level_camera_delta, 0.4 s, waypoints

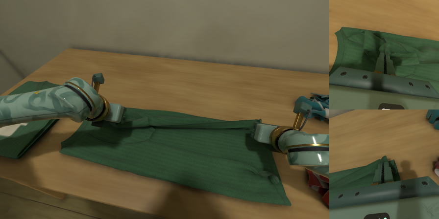R 326 405 287, 15 64 75, 98 1 -20, 4. L -163 387 313, 8 87 49, 98 2 -20, 3. Base. Head 12 48. Camera 1245, 0 74 67, 100 0 0

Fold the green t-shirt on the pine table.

R501500500500500500496 L500500500500500500502 B500500500 E501500
